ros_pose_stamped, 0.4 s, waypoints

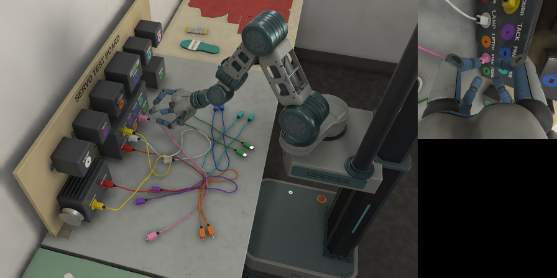R 629 65 914, 85 0 -53, 37 -72 59, 43, tips 0 -31 157, 31 0 158, 0 31 157, -31 0 157. Base. Camera 223 992 1932, 15 -63 -76, -97 -24 1
pose: {position: {x: 0.6291, y: 0.0651, z: 0.9139}, orientation: {x: 0.811, y: 0.329, z: 0.448, w: 0.183}}
gripper: {position: 0.0433}
thumb: {thumb_x: 0.0000, thumb_y: -0.0312, thumb_z: 0.1574}
index: {index_x: 0.0312, index_y: 0.0000, index_z: 0.1575}
middle: {middle_x: 0.0000, middle_y: 0.0311, middle_z: 0.1572}
ring: {ring_x: -0.0309, ring_y: 0.0000, ring_z: 0.1572}
base: {forward: 0.0000, left: 0.0000, turn_left: 0.000}

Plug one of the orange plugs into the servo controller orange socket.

pose: {position: {x: 0.5908, y: 0.1357, z: 0.9251}, orientation: {x: 0.773, y: 0.513, z: 0.367, w: 0.075}}
gripper: {position: 0.0435}
thumb: {thumb_x: 0.0000, thumb_y: -0.0314, thumb_z: 0.1575}
index: {index_x: 0.0314, index_y: 0.0000, index_z: 0.1581}
middle: {middle_x: 0.0000, middle_y: 0.0316, middle_z: 0.1574}
ring: {ring_x: -0.0314, ring_y: 0.0000, ring_z: 0.1574}
